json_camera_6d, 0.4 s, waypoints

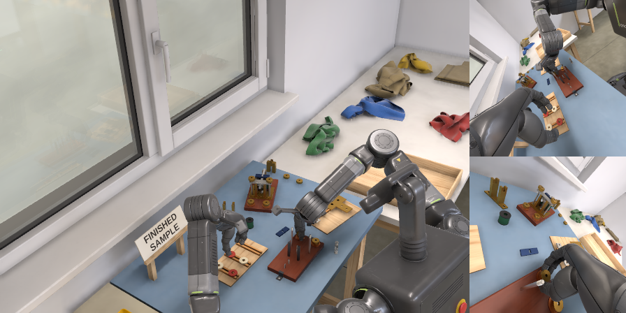R 215 250 1682, 3 83 55, 1 -55 83, 18, tips 14 29 124, 23 62 125, 6 62 125, -10 41 57, -21 41 52. L -2 245 1417, 4 84 54, -55 47 -69, 39, tips 15 -20 125, 24 -74 125, 7 -74 126, -10 -40 66, -22 -39 59. Base. Camera 1167, -4 -84 -54
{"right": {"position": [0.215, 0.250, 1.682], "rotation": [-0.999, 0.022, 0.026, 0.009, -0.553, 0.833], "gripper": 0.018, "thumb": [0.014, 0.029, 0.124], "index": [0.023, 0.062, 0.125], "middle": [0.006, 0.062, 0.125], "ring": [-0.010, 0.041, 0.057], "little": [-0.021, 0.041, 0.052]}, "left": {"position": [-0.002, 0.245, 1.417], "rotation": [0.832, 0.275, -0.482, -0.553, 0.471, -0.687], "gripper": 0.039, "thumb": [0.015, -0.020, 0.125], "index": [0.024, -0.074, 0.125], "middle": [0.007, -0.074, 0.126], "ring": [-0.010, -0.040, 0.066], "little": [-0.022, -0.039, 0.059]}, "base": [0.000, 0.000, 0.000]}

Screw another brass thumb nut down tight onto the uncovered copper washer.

{"right": {"position": [0.215, 0.250, 1.682], "rotation": [-0.980, -0.077, 0.184, 0.196, -0.550, 0.812], "gripper": 0.022, "thumb": [0.014, 0.027, 0.124], "index": [0.024, 0.064, 0.125], "middle": [0.006, 0.064, 0.125], "ring": [-0.010, 0.041, 0.057], "little": [-0.021, 0.041, 0.053]}, "left": {"position": [-0.002, 0.245, 1.417], "rotation": [0.832, 0.273, -0.483, -0.553, 0.469, -0.689], "gripper": 0.039, "thumb": [0.015, -0.020, 0.125], "index": [0.024, -0.074, 0.125], "middle": [0.007, -0.074, 0.126], "ring": [-0.010, -0.040, 0.065], "little": [-0.022, -0.039, 0.060]}, "base": [0.000, 0.000, 0.000]}
